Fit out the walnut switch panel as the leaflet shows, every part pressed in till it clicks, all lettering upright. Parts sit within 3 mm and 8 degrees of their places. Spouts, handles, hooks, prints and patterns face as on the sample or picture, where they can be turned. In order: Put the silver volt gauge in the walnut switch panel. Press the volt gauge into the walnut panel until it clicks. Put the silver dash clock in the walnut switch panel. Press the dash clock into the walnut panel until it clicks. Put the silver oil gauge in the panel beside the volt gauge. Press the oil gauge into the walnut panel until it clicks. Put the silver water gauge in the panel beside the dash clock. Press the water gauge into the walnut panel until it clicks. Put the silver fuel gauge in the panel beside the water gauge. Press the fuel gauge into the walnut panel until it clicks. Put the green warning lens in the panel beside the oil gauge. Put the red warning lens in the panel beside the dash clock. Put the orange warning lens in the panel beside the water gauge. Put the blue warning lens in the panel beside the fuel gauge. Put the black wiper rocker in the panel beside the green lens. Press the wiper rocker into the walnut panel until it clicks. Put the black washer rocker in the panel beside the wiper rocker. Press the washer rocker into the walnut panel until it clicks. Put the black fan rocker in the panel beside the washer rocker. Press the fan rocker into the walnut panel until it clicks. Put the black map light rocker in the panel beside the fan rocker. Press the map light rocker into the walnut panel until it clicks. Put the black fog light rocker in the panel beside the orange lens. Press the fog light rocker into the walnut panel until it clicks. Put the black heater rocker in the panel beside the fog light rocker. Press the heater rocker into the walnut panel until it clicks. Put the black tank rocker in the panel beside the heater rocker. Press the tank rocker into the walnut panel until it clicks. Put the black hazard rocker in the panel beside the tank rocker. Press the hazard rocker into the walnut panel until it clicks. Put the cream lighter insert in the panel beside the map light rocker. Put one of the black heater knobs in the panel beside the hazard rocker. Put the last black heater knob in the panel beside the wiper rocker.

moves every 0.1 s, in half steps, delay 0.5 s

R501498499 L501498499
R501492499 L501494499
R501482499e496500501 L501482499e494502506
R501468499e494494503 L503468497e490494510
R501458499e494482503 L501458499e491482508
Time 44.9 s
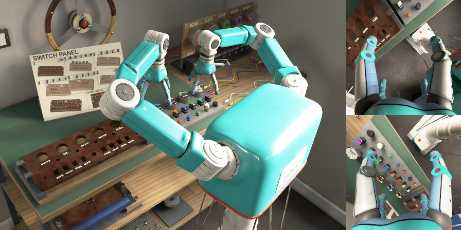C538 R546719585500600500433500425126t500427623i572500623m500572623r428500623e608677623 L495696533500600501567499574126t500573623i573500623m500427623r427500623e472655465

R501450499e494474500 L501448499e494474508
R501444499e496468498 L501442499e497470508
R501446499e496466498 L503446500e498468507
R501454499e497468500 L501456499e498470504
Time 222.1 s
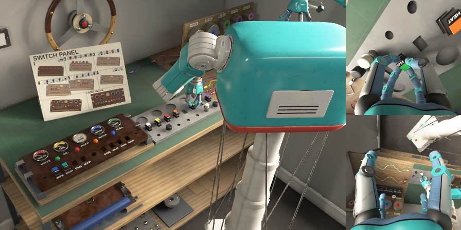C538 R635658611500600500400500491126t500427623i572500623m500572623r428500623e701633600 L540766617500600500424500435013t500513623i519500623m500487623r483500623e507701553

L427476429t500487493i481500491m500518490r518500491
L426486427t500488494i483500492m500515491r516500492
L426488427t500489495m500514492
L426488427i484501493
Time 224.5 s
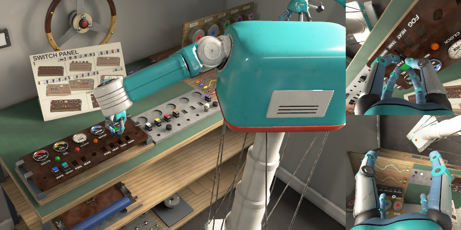C538 R635658610500600500400500491126t500427623i572500623m500572623r428500623e701633599 L455745535501600500424501435013t500513623i519500623m500487623r483500623e466658472

L427504432i484501493m501514492r516501492
L442516445i484502493m501514492r516501492
L459524462i484502493m501514492r516502492
L478518480i484502493m501514492r516502492
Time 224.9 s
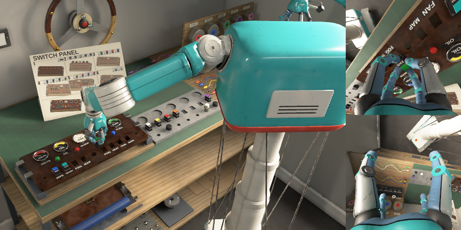C538 R635658610500600500400500491126t500427623i572500623m500572623r428500623e701633600 L438745519501600500424501435013t500513623i519500623m500487623r483500623e468653466

L493508493500500500500i484502493m501514492r516502492
Li484502493m501514492r516502492
Li484502493m501514492r516502492
Li484502493m501514492r516502492
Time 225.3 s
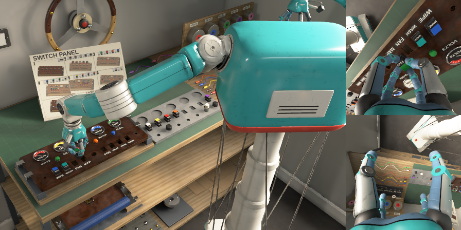C538 R635658610500600500400500491126t500427623i572500623m500572623r428500623e701633599 L423747504501600501424501435013t500513623i519500623m500487623r483500623e470656465

Li484502493m501514492r516502492
Li484502493m501514492r516502492
L506498500i484502493m501514492r516502492
L508498500500500503500i484502493m501514492r516502492
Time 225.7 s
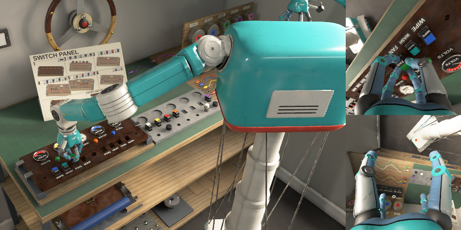C538 R635658610500600500400500491126t500427623i572500623m500572623r428500623e701633599 L420750502501600501424502435013t500513623i519500623m500487623r483500623e470659466

L506500500i484502493m501514492r516502492
L503502500i484502493m501514492r516502492
L500506500i484502493m501514492r516502492
L500508500i484502493m501514492r516502492
L500510500i484502493m501514492r516502492
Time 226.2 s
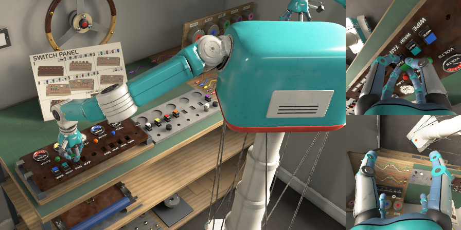C538 R635658610500600500400500491126t500427623i572500623m500572623r428500623e701633599 L421750502501600500424501435013t500513623i519500623m500487623r483500623e470658466

L500512500t500488494i483502492m501516491r517502491
L500510500t500489494i484502493m501515492r516502492
L500508500i484502493m501514492r516502492
Li484502493m501514492r516502492
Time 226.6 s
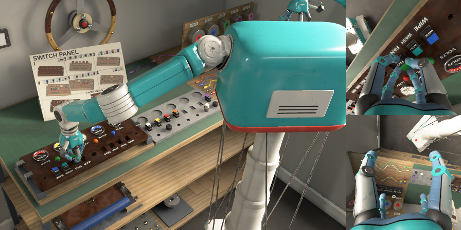C538 R635658610500600500400500491126t500427623i572500623m500572623r428500623e701633599 L421752502500600500424500435013t500513623i519500623m500487623r483500623e470659465

Li484502493m501514492r516502492
Li484502493m501514492r516502492
Li484502493m501514492r516502492
Lt500492496i488502495m501511494r512502494
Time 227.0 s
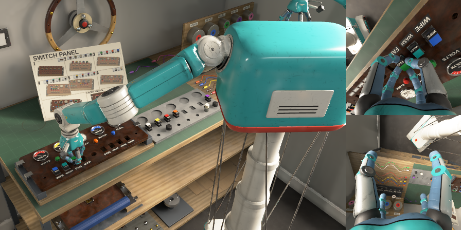C538 R635658610500600500400500491126t500427623i572500623m500572623r428500623e701633599 L421754502500600500424500435013t500513623i519500623m500487623r483500623e470661466

L500496500t500497498i496501498m500504498r504501498
Lt500501500i501500500m500499500r499500500
Lt500502500i502500500m500498500r498500500
Lt500503500i503500500m500497500r497500500
Lt500504500i504500500m500496500r496500500
L501496499t500512500i511500500m500487500r489500500
L501488499t500514500i511500500m500485500r488500500
L500480500501500499500i507500500r492500500
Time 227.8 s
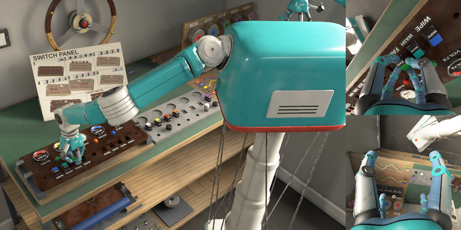C538 R635658610500600500400500491126t500427623i572500623m500572623r428500623e701633599 L421755502500600500424500435015t500515623i520500624m500486623r482500623e470661466

L506478506503500494500m500493500
L515484510507500490500
L522494518512500486500
L525504520513500485500
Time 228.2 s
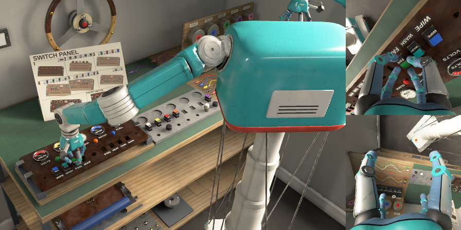C538 R635658610500600500400500491126t500427623i572500623m500572623r428500623e701633599 L421754502500600500424500435027t500521624i525500624m500481623r477500623e470661466

L518510516509500489500
L510516507504500496500
L504518502
L503524500
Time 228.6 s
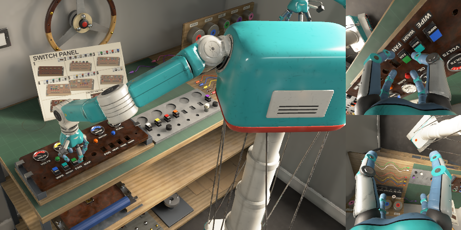C538 R635658610500600500400500491126t500427623i572500623m500572623r428500623e701633599 L423751504504600503424505435049t500531623i532500624m500469623r469500623e470659465

L504530502
L506532503t500503502
L507530504t500505503
Lt500506504
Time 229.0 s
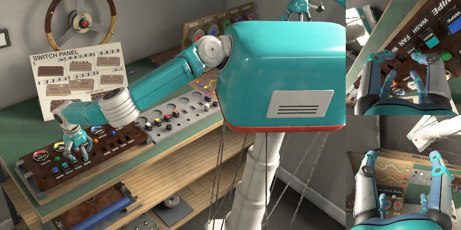C538 R635658610499600500400499491126t500427623i572500623m500572623r428500623e701633599 L427752507511599510425515435049t500531623i532500624m500469623r469500623e471663466

Lt500507505
Lt500508505
Lt500509506
L508518506t500510506
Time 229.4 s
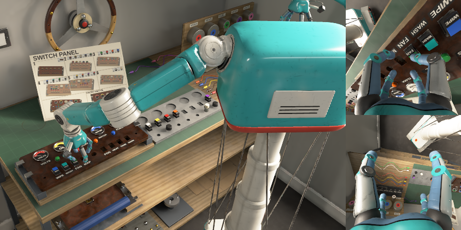C538 R635658610499600500400499491126t500427623i572500623m500572623r428500623e701633599 L426754506509599509425512435046t500528620i532500624m500469623r469500623e471663466

L507512504
L506524503t500510504
L504540502
L506542503t500511503
